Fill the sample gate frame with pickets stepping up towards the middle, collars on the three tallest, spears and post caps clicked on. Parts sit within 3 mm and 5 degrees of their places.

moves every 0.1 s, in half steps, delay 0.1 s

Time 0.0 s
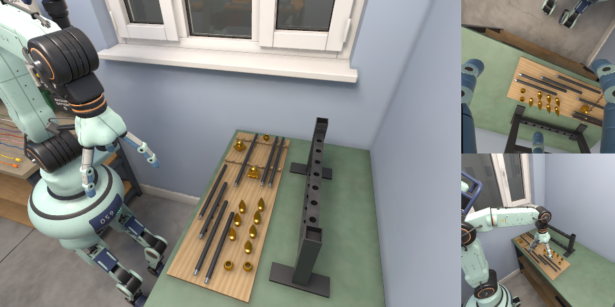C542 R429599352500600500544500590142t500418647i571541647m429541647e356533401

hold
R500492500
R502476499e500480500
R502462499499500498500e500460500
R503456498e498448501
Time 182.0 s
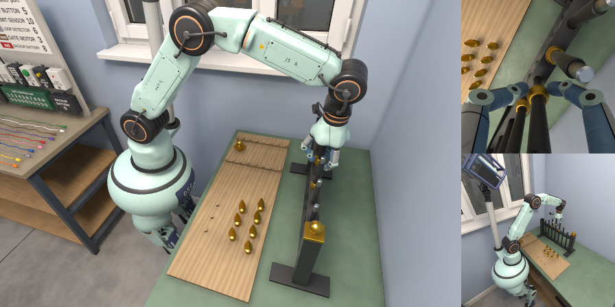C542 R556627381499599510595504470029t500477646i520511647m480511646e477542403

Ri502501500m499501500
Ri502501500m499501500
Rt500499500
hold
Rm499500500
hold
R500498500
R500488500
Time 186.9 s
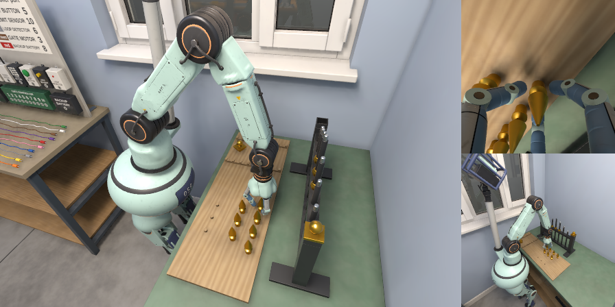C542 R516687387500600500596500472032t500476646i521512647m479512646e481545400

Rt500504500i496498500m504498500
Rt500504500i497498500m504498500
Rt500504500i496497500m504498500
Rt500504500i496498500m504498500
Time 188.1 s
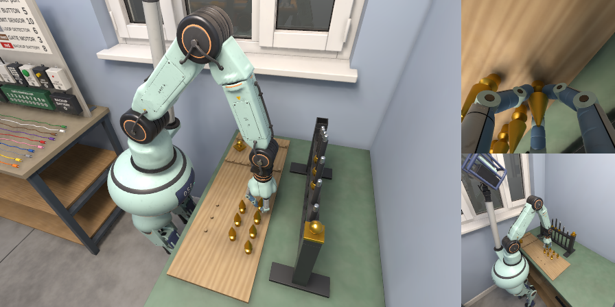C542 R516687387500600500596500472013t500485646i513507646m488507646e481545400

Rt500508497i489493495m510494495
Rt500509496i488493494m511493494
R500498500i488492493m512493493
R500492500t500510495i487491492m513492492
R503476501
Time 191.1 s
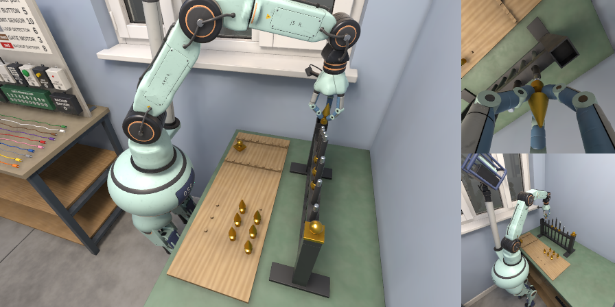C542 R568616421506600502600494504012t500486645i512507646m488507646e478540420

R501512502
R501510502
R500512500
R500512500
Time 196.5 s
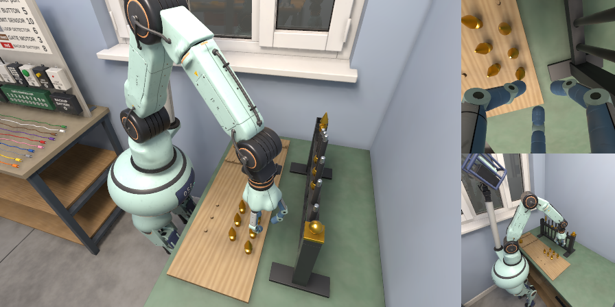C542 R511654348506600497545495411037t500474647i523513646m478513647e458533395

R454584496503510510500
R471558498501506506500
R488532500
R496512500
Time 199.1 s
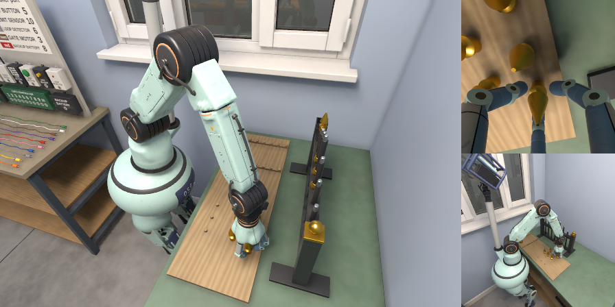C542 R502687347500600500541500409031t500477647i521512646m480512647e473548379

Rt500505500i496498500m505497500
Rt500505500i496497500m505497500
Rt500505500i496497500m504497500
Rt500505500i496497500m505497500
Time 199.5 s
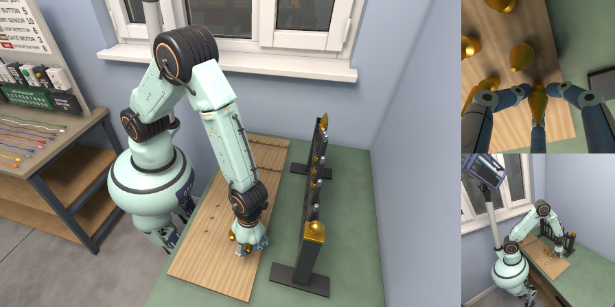C542 R502687347500600500541500409020t500483647i517510646m486509647e473548379

Rt500500499i496498500m501499500
Rt500499499i496498500
Rt500507497i493496496m509495495
Rt500514494i487492492m516491490
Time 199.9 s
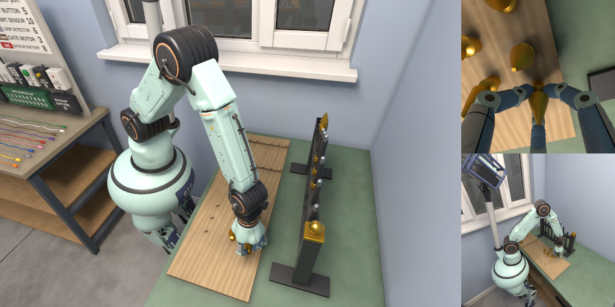C542 R502687347500600500541500409016t500484646i514508647m487508648e473548379

Rm516491490
Rt500511495i487492492
hold
hold
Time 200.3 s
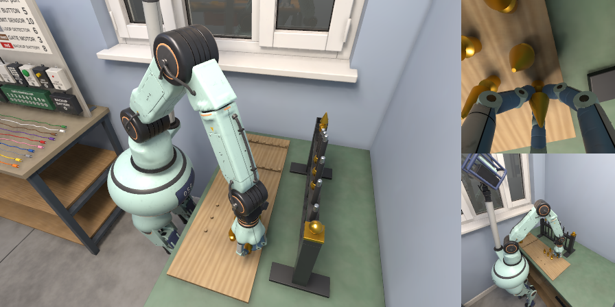C542 R502687348500600500541500409012t500487646i513507646m489507646e473548379

R500494500m514490491
R502486499
R506466499500498500500
R512446498503492501500
R525420495503484501500
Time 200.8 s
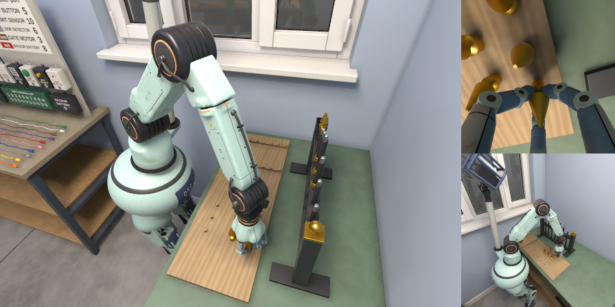C542 R503683347500600500541500409012t500487646i513507646m489507646e471546381

R539402492503476501500
R552388491503472501500t500511495i484491491m517489490
R560382491503470501500t500513494i483490489m518488488
R561380490500468500500t500515492i481489487m520487486
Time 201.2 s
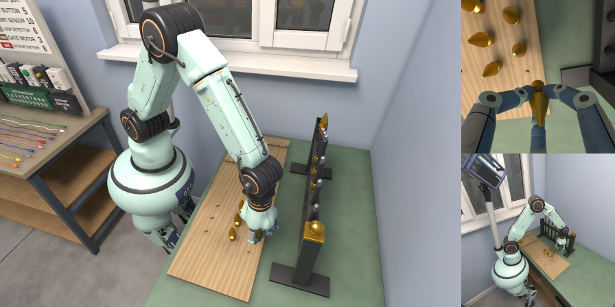C542 R511663346500600501556501417012t500487646i513507646m489507646e466539388

R564380491500468500500
R564382491502470499500t500514493
R566380490502470499500
R568390491498472497500
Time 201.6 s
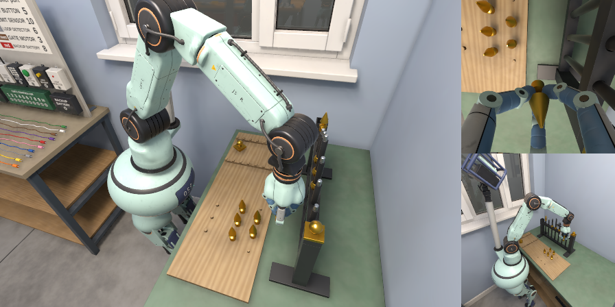C542 R524636344500600502573501432011t500487646i513507646m489507647e463536393

R571402492496472493500
R565434493496476493500
R552470494496480493500
R532498496497488495500
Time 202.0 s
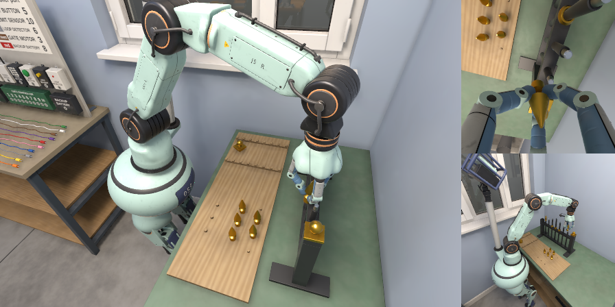C542 R539615343503600500586497448011t500487646i513507646m489507647e467538393

R515510498t500509496i486493492m515491491
R504508500499498498500
hold
hold
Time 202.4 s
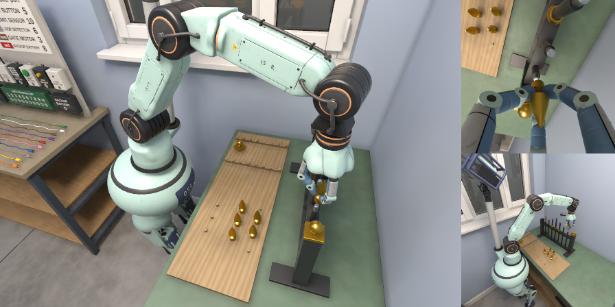C542 R543616342505600498588495454011t500487646i513508646m489507647e469540392

R500502500
R500506500
R500508500
R498510501498500501500
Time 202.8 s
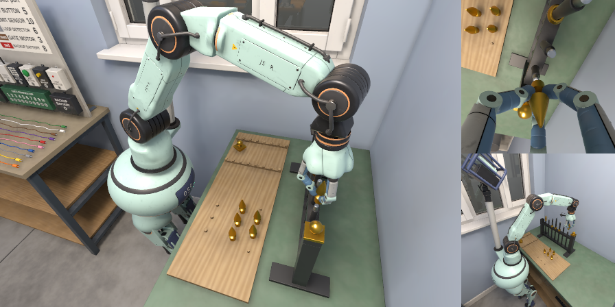C542 R543616342506600498588494454012t500487646i513508646m489507647e469540392

R498512501497500502500
R499512503
R499510503497500499500
R500510500
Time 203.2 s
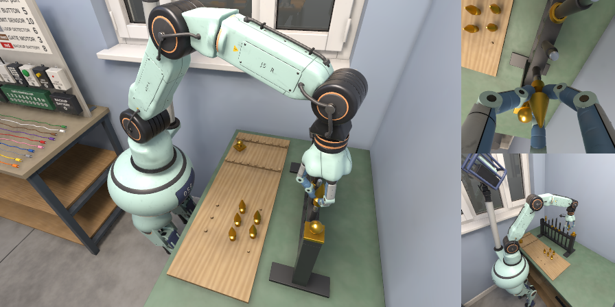C542 R543619342505600497588494454011t500487646i513508646m489507647e469540393

R500510500
R500512500
R500512500
R500512500
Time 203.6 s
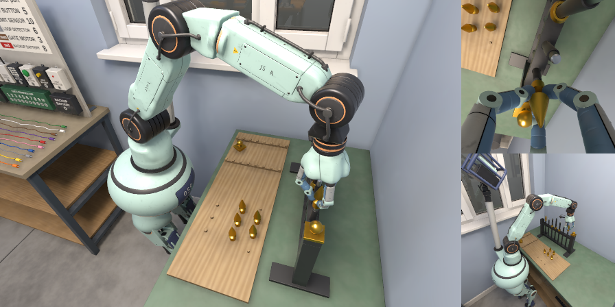C542 R543621342505600496588494454012t500487646i513508646m489507647e469540393

R500512500i484492490m516490490
R500514500t500512495i482491489m518489489
R500514500t500513493i481490487m520488487
R500518500501500502500t500514493i480489486m521488486
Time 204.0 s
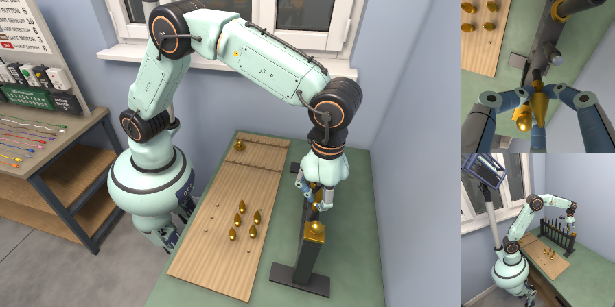C542 R543623342505600496588493454011t500487646i513508646m489507647e470540393

R500520500
Rt500513494i480489487
hold
hold
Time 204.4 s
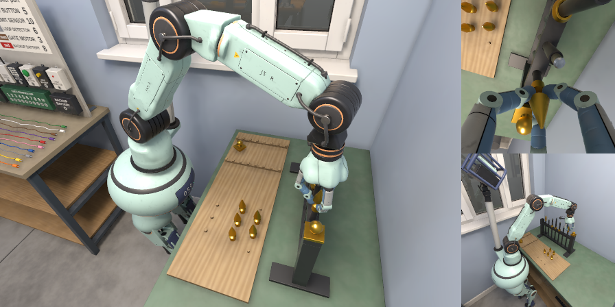C542 R543624342505600496588493454011t500488646i513508646m489507647e470540392

R500508500t500506497i489494494m511493494
R500504500t500500499i499500500m501500500
Rt500498500i502501500m498501500
Rt500496500i504502500m496502500
Rt500489501i510505500m489506500
R500502500t500486501i512506500m488506500
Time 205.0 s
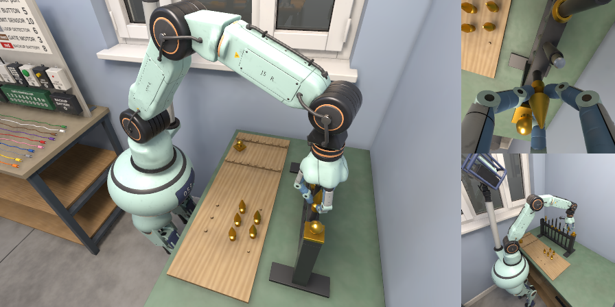C542 R543624342505600496588494454016t500485645i515509646m487509646e470540392

Rt500488501i508504501m489505500
Rt500496500i502501500m496502500
R500500500
Ri498499500m502499500
R500498500t500501500
R500490500
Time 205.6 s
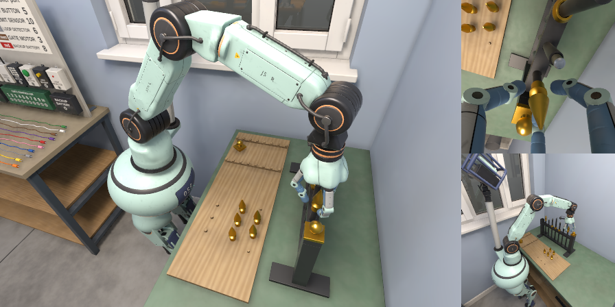C542 R543624342505600496589494454038t500473646i523513646m476514647e470540392

R500478500
R500460500
R498444501
R487442505505500504500
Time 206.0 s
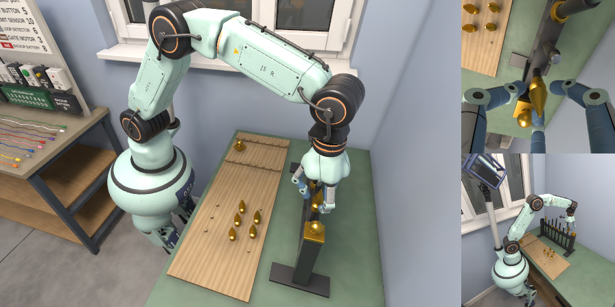C542 R543619342505600496589494454036t500474646i522513646m478513646e469539393

R472456511509502508500
R448492518517508509500
R427530525520512507500
R417566524514516501500
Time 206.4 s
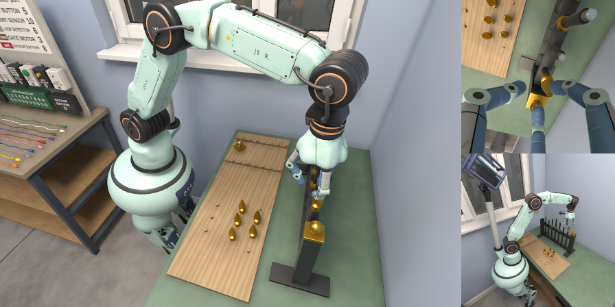C542 R536611345500600503587501451036t500474646i522513646m478513646e466537394

R416588522505516497500
R416598522499510498500
R419598523494504501500
R420600525493502504500
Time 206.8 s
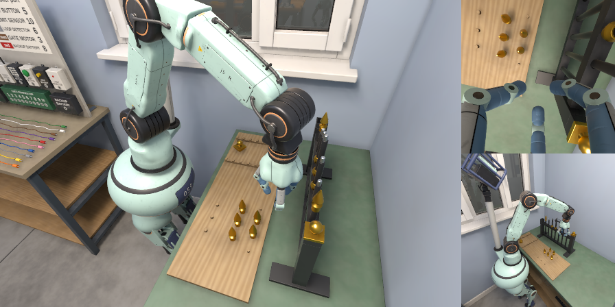C542 R518629350502600508582503443036t500474646i522513646m478513646e457532397

R421600527493500504500
R423600526495502503500
R424598525496504500500
R437592522496502500500
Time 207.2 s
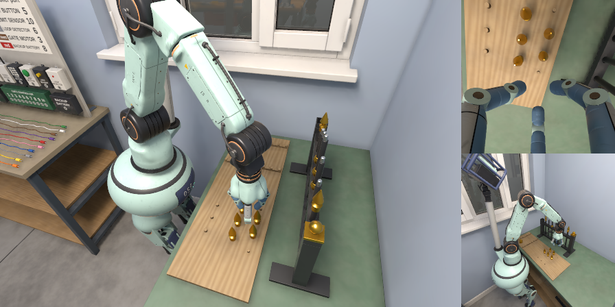C542 R501651355500600504581502442036t500474646i522513646m478513646e454530398

R453582518494502501500
R471558510496500500500
R489532504
R497514502
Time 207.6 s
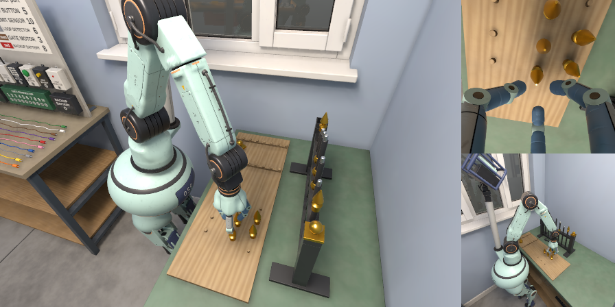C542 R490669359500600500581500441036t500474646i522513646m478513646e457533394

R500504500
hold
hold
R502508499
R502520499
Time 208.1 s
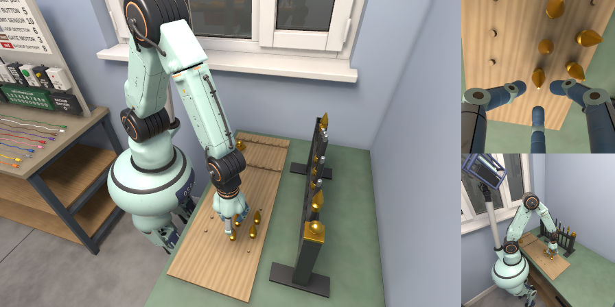C542 R490671359500600500581500441036t500474646i522513646m478513646e458534393

R500532500
R500540500
R500542500
R502538499
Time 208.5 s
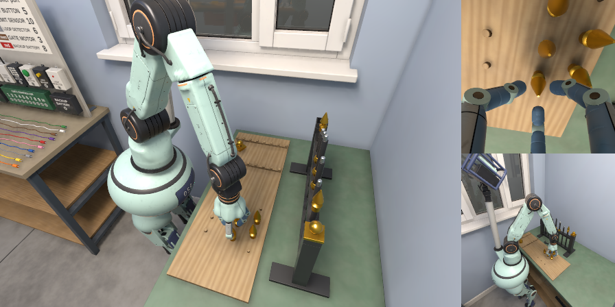C542 R490677359500600500581500441036t500474646i522513646m478513646e462537389

R500534500
R500530500
R500524500
R500516500
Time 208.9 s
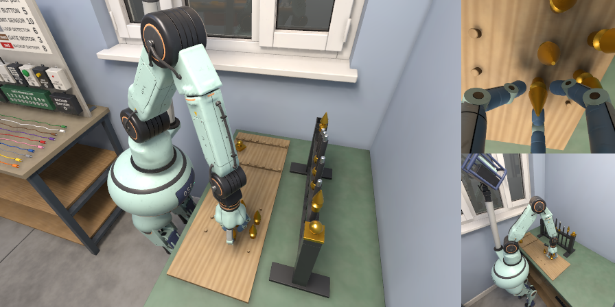C542 R490685359500600500581500441036t500474646i522513646m478513646e467542384

R500508500
hold
R500500500
hold
Rt500504500i496498500m504498500
hold
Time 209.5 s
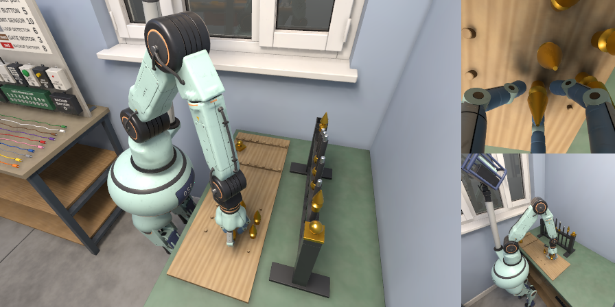C542 R490687359500600500581500441036t500474646i522513646m478513646e469543383

Rt500504500i496498500m504498500
Rt500504500i496498500m504497500
Rt500504500i496498500m504497500
Rt500504500i496498500m504497500
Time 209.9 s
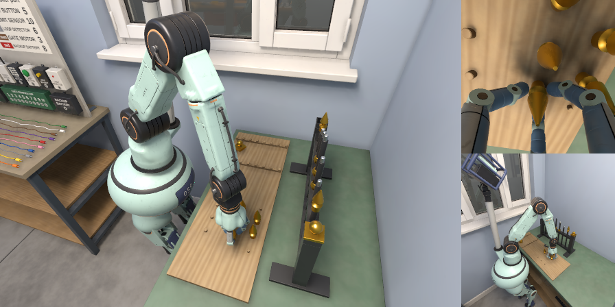C542 R490687359500600500581500441027t500478646i518511646m482511647e469543383

Rt500504500i496498500m504498500
Rt500504500i496498500m504498500
Rt500504500i496498500m504498500
Rt500499500i498499500m501500500
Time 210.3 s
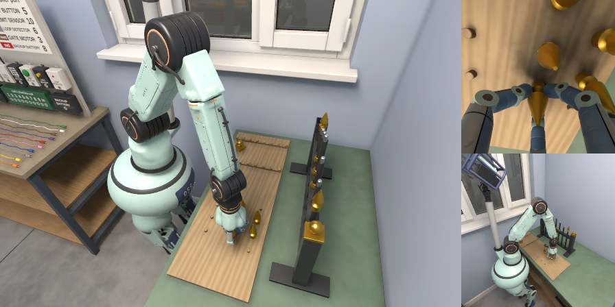C542 R490687359500600500581500441016t500483647i514508647m486508647e469543383

Rt500505497i493496496m508496496
hold
Rt500507498i493495496m508495496
Rt500506498i492495496m508495496
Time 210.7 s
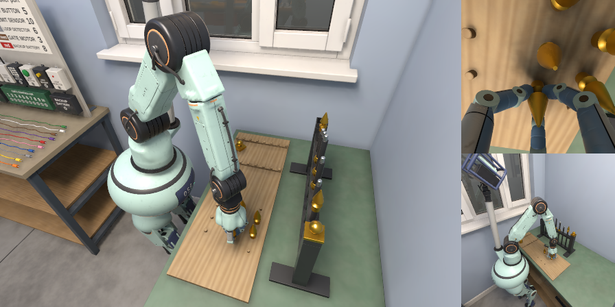C542 R490687359500600500581500441014t500484646i512507646m488507646e469543383

Rt500507497m509494495
Rt500508497i490494495m510494495
Rt500509496i489493494m511493494
Ri488493493m512492493
R500496500t500510495i487492492m513492492
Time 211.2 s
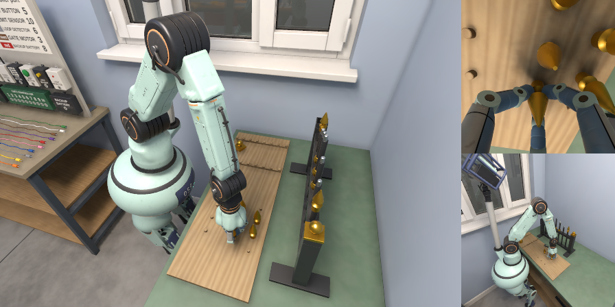C542 R490687359500600500581500441012t500485646i512507646m488507646e469543383

R500488500t500511495i486492492m514491492
R502472499i485491492m515491491
R506456499500496500500t500512494i484490490m516490490
R520436498500494500500m517489489
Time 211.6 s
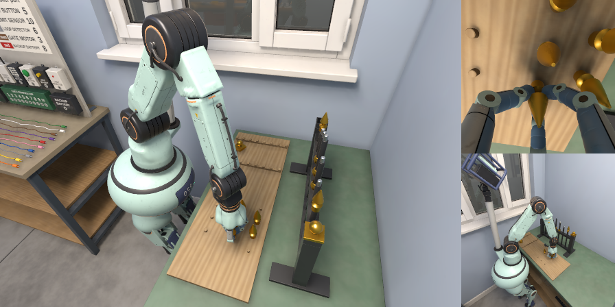C542 R490684359500600500581500441012t500486646i512507646m488507646e467541385

R535420496503492501500t500513493i483489488m518489488
R551408496504488500500t500514493i482489488m519489488
R563402494503486498500
R569402493502488499500i481488488m520488487
